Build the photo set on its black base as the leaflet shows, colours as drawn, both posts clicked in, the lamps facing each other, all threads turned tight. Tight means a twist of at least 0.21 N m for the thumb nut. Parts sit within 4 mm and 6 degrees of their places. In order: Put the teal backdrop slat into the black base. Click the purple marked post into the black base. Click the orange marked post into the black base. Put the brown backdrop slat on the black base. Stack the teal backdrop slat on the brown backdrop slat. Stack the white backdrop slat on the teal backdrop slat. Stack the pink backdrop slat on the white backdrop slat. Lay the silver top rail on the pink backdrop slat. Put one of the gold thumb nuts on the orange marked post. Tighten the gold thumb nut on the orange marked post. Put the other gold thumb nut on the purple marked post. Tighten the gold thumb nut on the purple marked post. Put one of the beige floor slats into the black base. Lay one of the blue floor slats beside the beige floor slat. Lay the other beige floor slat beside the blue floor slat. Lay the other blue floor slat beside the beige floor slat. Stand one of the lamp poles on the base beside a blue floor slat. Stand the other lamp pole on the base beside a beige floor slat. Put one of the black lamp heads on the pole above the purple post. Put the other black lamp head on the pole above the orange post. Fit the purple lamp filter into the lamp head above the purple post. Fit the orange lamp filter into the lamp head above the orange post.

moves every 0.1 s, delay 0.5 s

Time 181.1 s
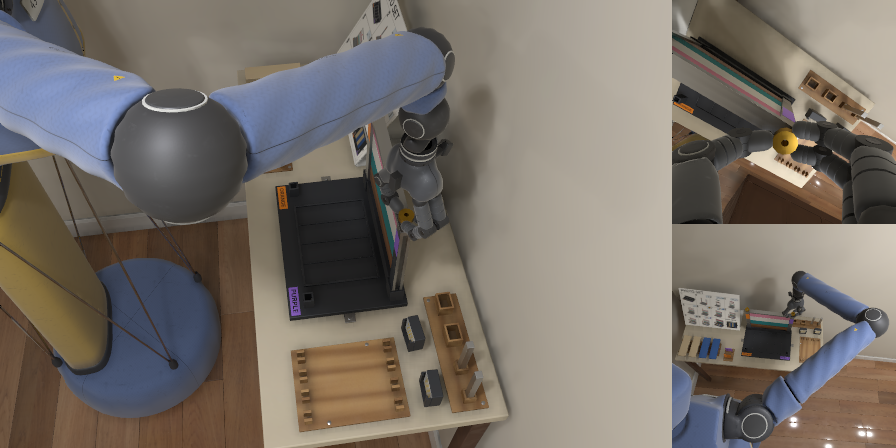C554 R530725418498600500560501420019t500477658i515519660m485519659e460599347

R494499498
R497499500
hold
hold
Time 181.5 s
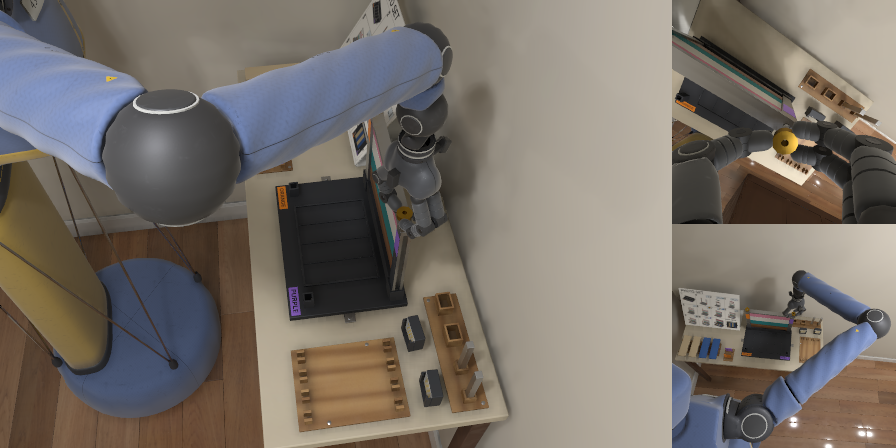C554 R528723417499600500560500420019t500477658i515519660m485519659e458598345

R499498502
R501498503
R503498504
R504499504
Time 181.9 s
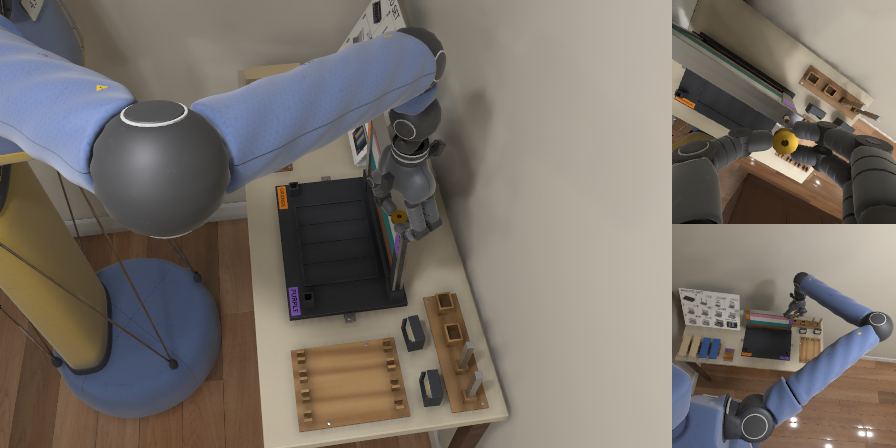C554 R526723415499600500560501420019t500477658i515519660m485519659e456599343

R504499504
R503499504
R503498504
R503498504i500494498m500495499
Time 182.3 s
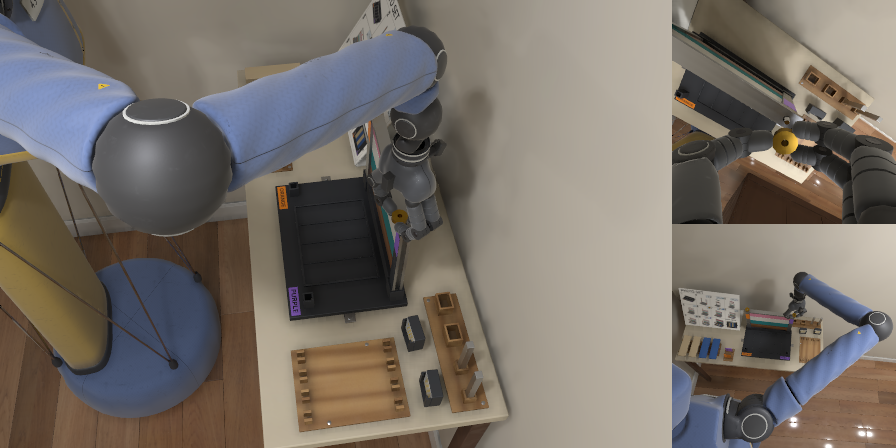C554 R526723416498600500560501420019t500477658i515519660m485519659e457598344

R502500504
R500502503
R499503501
R499503500
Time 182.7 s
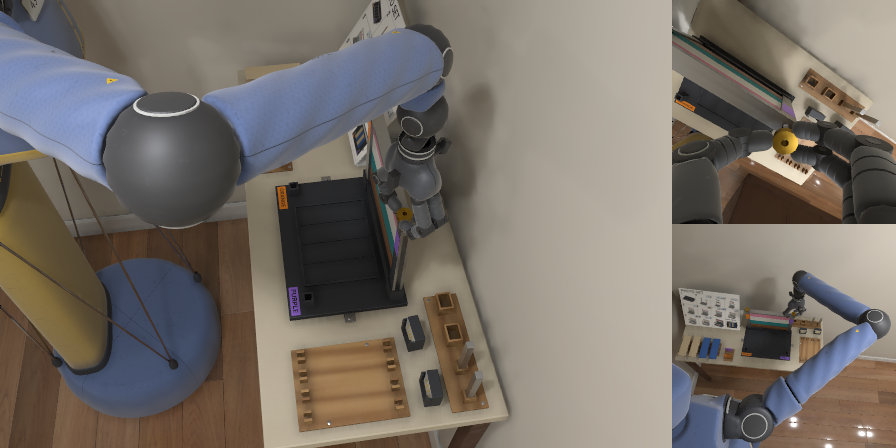C554 R529723417498600499560501420019t500477658i515519660m485519659e459598346

R498503501
R498502501
R498498501
hold
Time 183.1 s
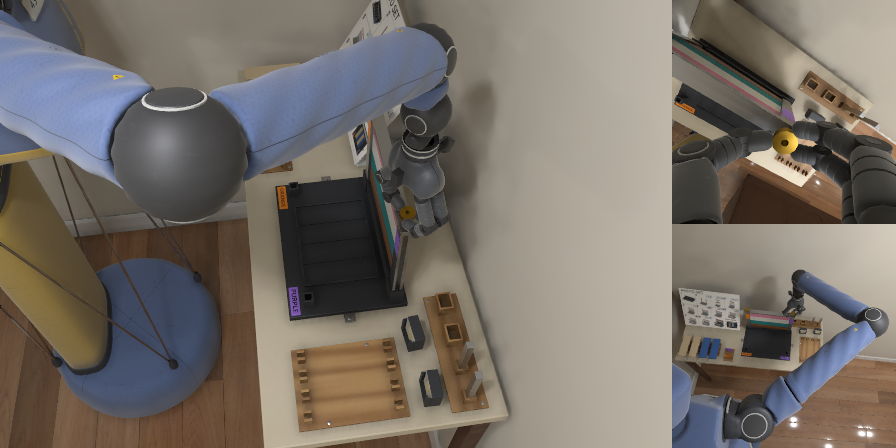C554 R530724418498600499560501420019t500477658i515518660m485519660e460599347

hold
hold
hold
hold
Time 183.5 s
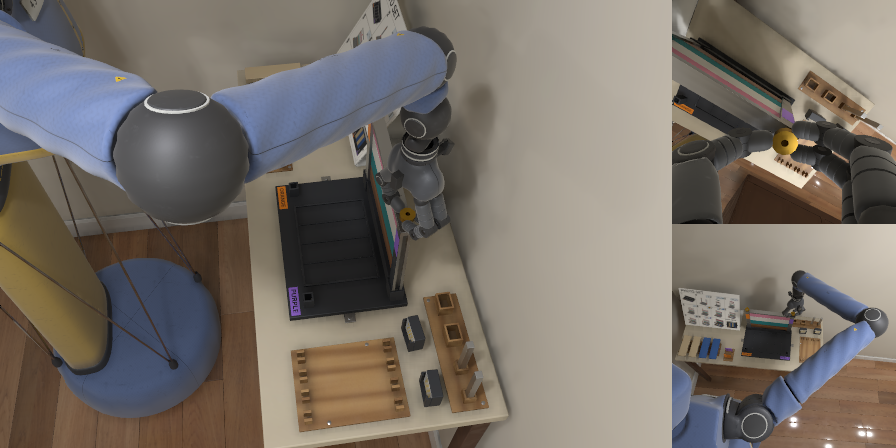C554 R530725418498600499560500420019t500477658i515518660m485518660e460599347

R497494500
R494491498
R491492495
R489496493
R491498495
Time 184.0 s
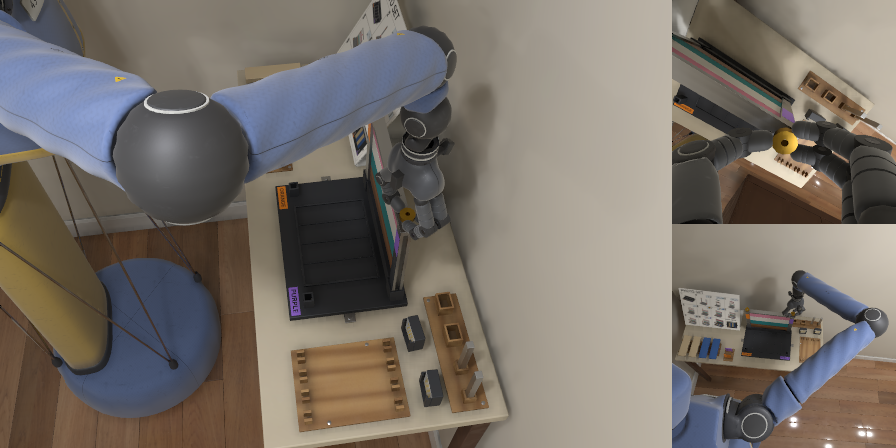C554 R530725418498600499560501420019t500477658i515518660m485518660e460599347

R496498499499500501500
hold
hold
hold
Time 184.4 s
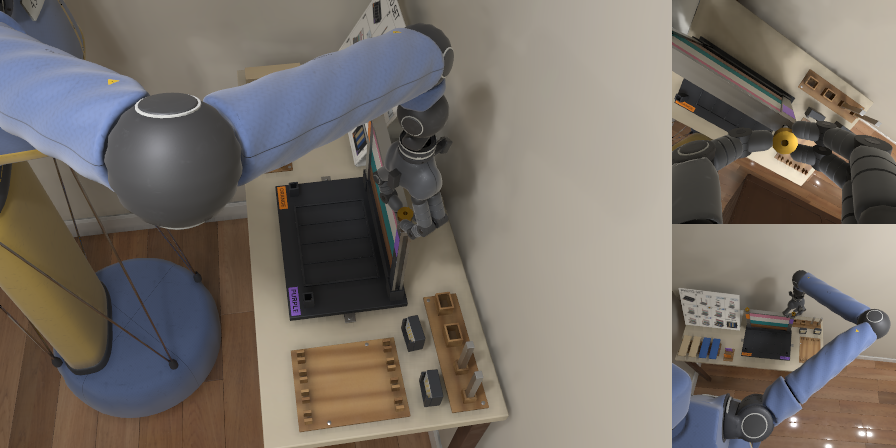C554 R528723417499600500560500420019t500477658i515518660m485518660e458599345

R500498502
R502498504
R503499505
R503499505
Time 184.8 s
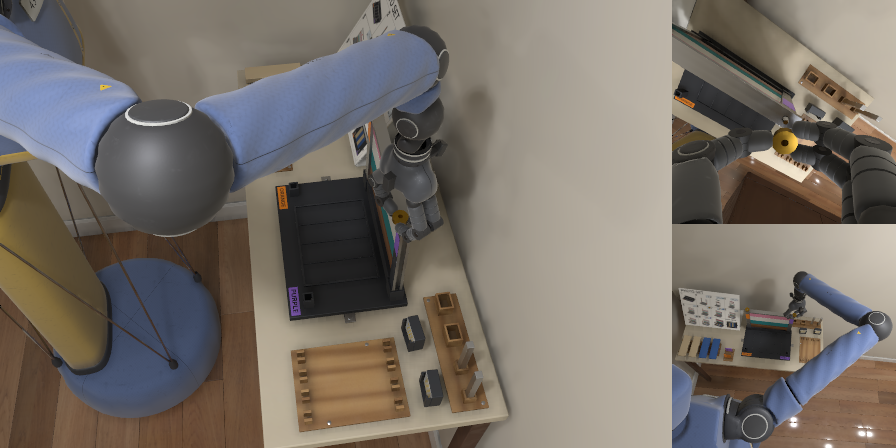C554 R527723415498600499560500420019t500477658i515518660m485518660e457599344

R503499505
R503499504
R502499504
R500501503
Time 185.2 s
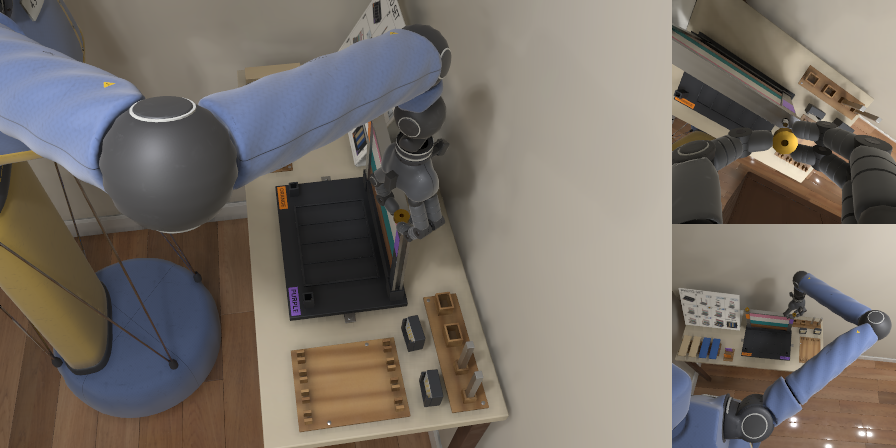C554 R527723416498600499560500420019t500477658i515518660m485518660e458599345

R499503501
R499503500
R499502501
R498502501
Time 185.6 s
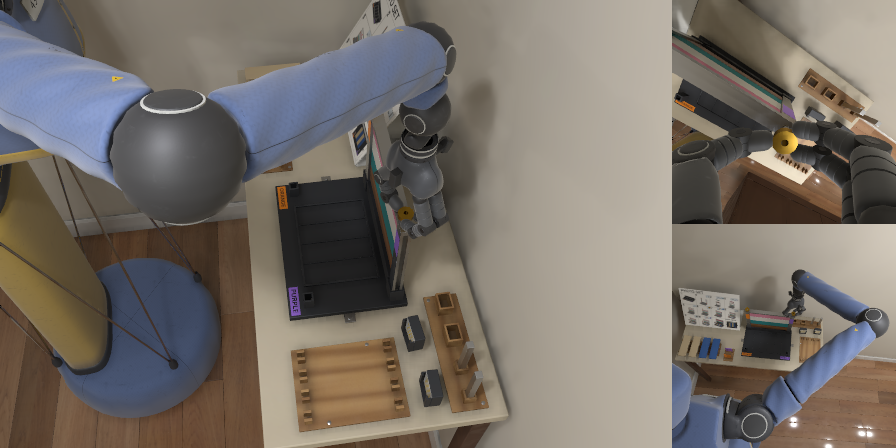C554 R529723417498600499560500420019t500477658i515518660m485518660e460599347

R498502501
R498502501
hold
hold
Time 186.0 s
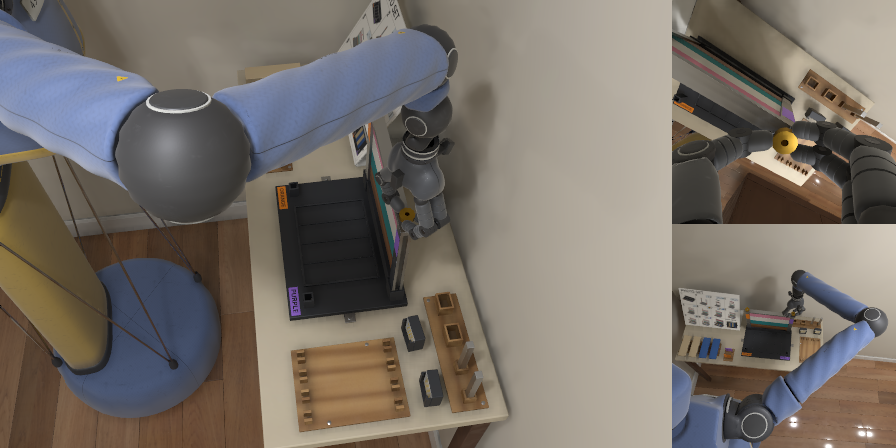C554 R530725418498600499560500420019t500477658i515518660m485518660e460600347

hold
hold
hold
hold
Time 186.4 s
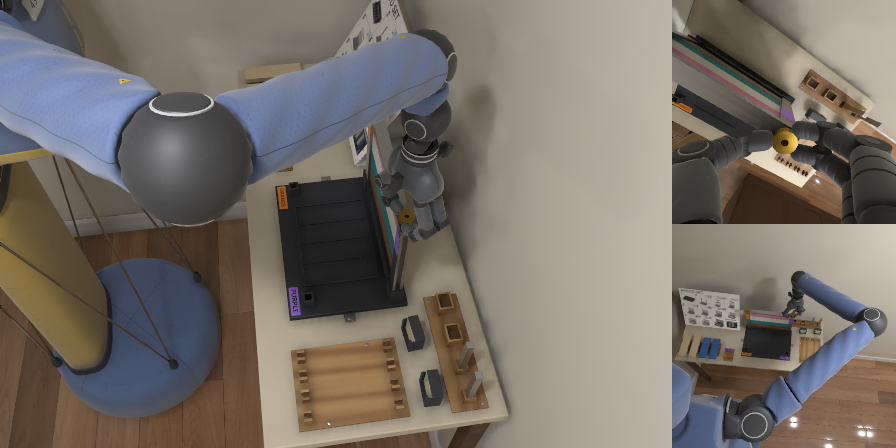C554 R530726418498600499560500420019t500477658i515518660m485518660e461600347

Rt500505498m500495497
hold
R499498501500501500500t500508497i500493496m500493496
R499498501500506500500t500511495i500490495m500490495
R499498501500514500500t500512495
R499498501500524500500t500512495i500489495m500489495
R498498501500533500500
R498498501500541500500e500509497
R499498501500546500500
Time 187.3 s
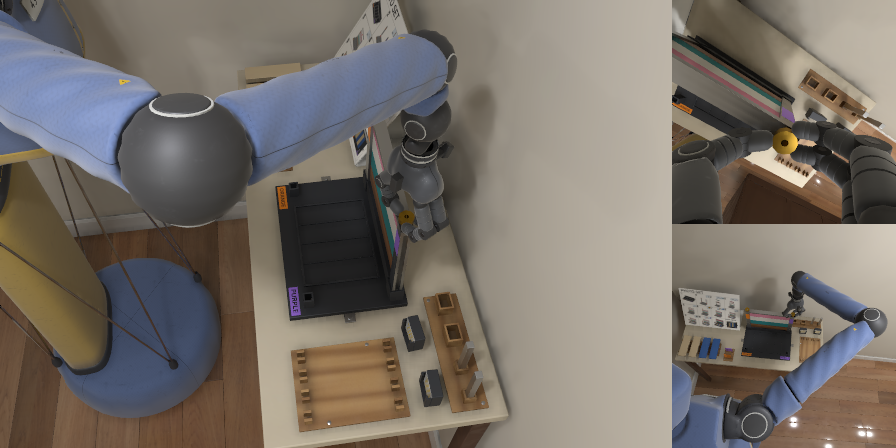C554 R530726418498600499559500419019t500477658i515518660m485518660e461601347

R499499500500548500500
R498499500500548500500e499510496
R498498500500548500500
R499498501500548500500
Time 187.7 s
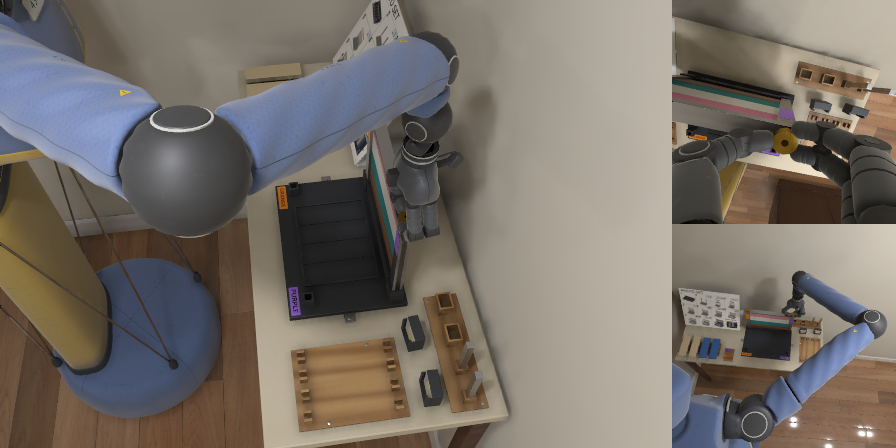C554 R530726418497600500521501402018t500477658i515517659m485518660e460603346

R498499501500547500500e499508497
R498499501500547500500
R498499501500548500500
R498499501500548500500
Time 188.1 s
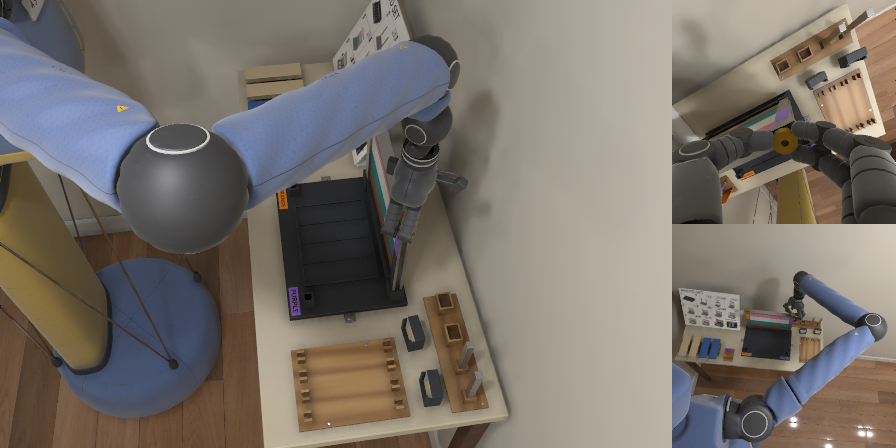C554 R530726417498600502451500413018t500477658i515517659m485518660e459607344

R498499501500548500500e499508497
R498499501500548500500
R497499501500548500500e500506499
R497499501500548500500
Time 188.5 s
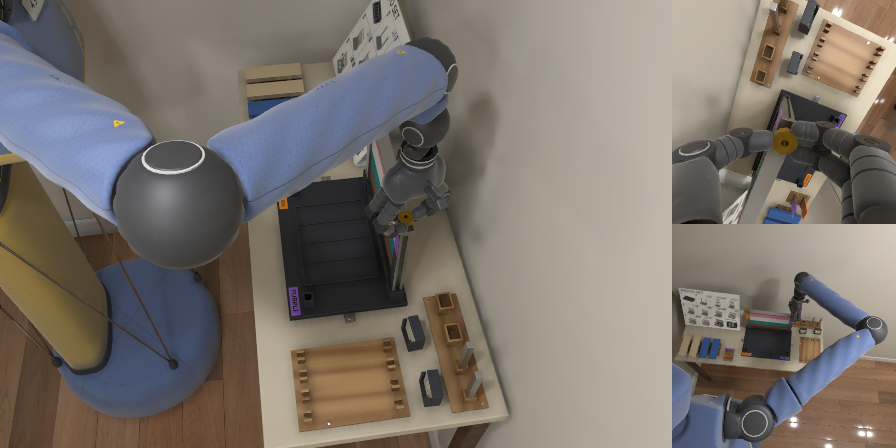C554 R530727417499600503406500467018t500477658i515517659m485518660e458610342

R498499501500546500500
R498499502500546500500e502506501
R498499502500546500500
R498499502500546500500
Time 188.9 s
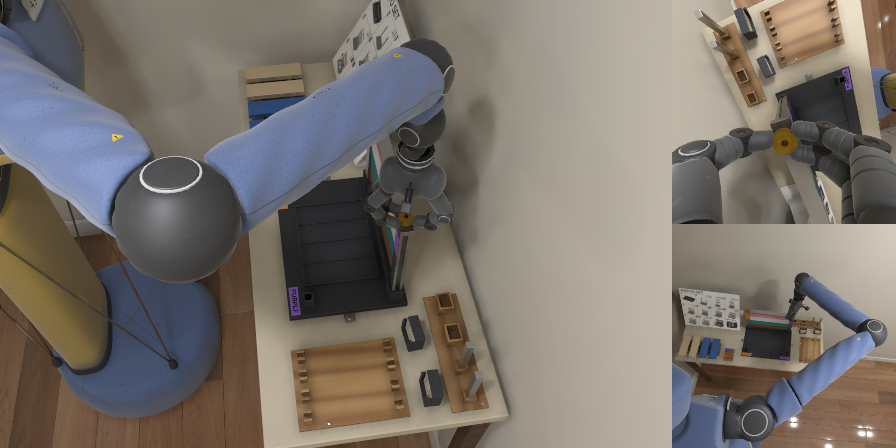C554 R530727417501600502407500538018t500477658i515517659m485518660e457613340

R498499502500546500500e502505501
R498498502500547500500
R498499502500548500500e502504501
R499499502500547500500
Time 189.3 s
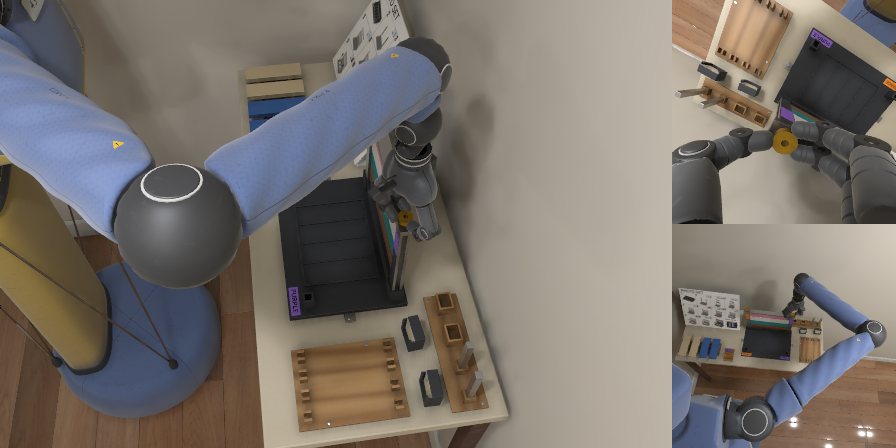C554 R530727417503600501454501589018t500477658i515517659m485518660e457615339

R499498502500547500500
R499499502500548500500e503505502
R499499502500548500500
R499498502500547500500e502493503
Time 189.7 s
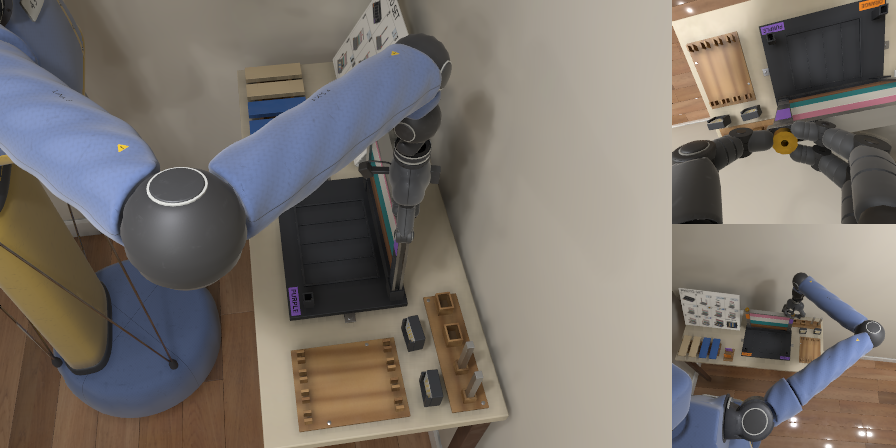C554 R529727417502600499523501597018t500477658i515517659m485518660e458617340

R499498502500546499500e502491504
R499498502500546499500
R499499502500547500500e502506501
R499499501500544500500
